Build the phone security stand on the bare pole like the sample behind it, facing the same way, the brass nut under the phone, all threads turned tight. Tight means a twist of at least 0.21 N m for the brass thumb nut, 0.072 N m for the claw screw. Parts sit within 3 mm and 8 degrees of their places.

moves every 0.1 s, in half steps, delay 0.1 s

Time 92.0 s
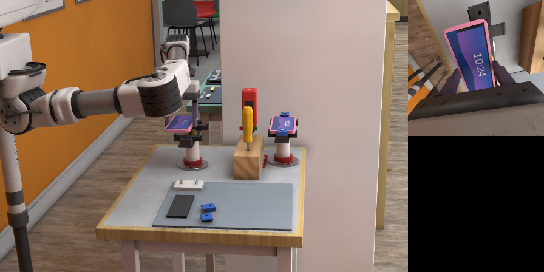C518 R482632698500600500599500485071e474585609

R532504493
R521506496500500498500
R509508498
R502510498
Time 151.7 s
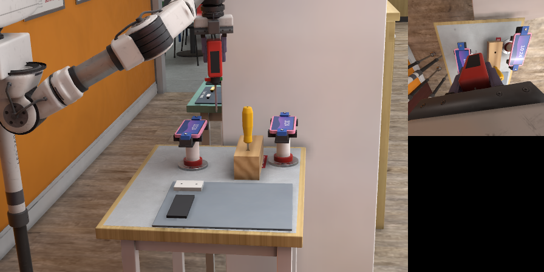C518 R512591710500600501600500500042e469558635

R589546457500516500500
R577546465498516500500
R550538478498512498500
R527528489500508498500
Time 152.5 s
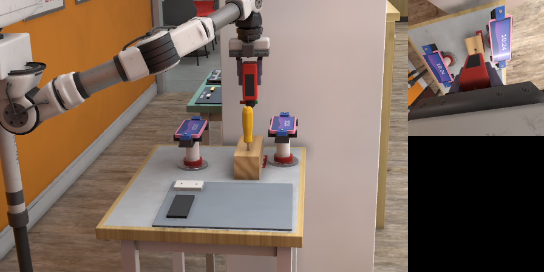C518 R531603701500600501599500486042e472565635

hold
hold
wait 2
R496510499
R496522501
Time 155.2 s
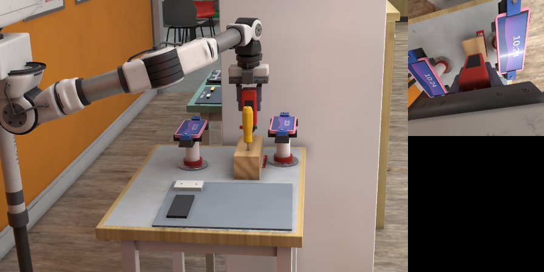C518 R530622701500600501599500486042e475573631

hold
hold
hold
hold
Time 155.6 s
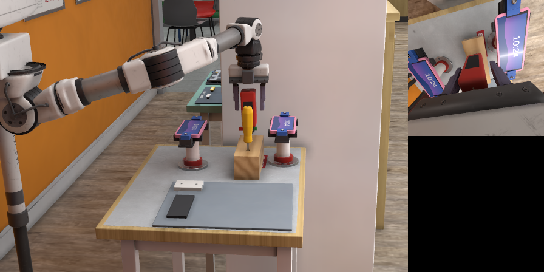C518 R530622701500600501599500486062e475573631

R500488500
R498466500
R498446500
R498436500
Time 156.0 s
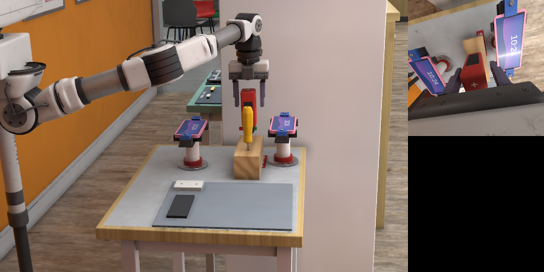C518 R530618701500600501599500486062e474572631

R498430500
R494428499
R481426492
R463428482
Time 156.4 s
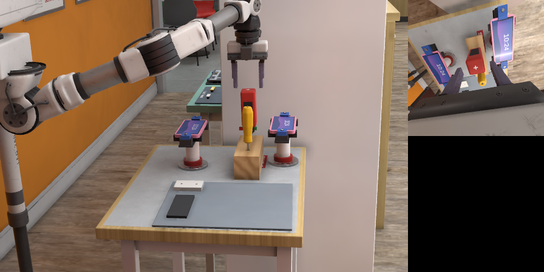C518 R529602701500600501599500486062e471564634

R456438478
R463454482
R478474489
R491490494
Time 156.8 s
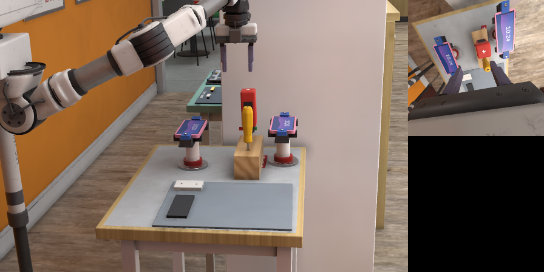C518 R522592697501600501599499486062e469559629

hold
hold
hold
hold
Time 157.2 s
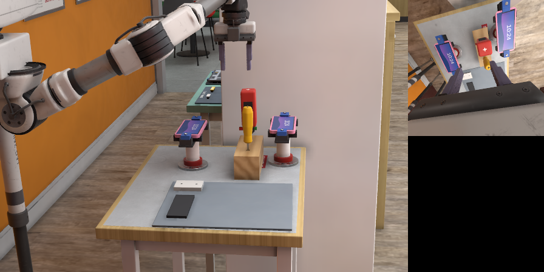C518 R521591697500600501599500486062e469558628

hold
hold
hold
hold
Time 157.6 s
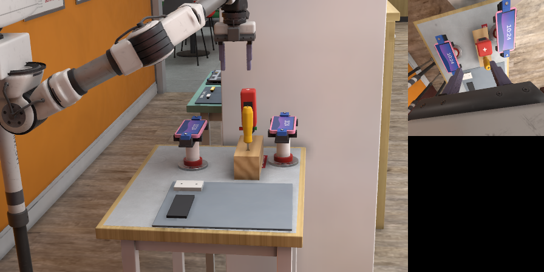C518 R521591697500600501599500486062e469558628

hold
hold
hold
hold
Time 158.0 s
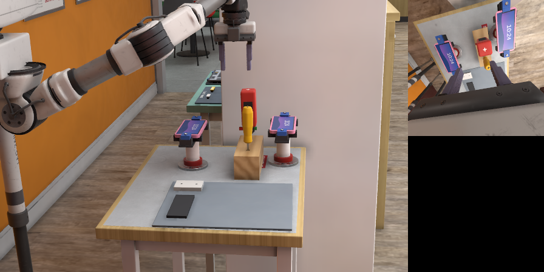C518 R521591697500600501599500486062e469558628

done
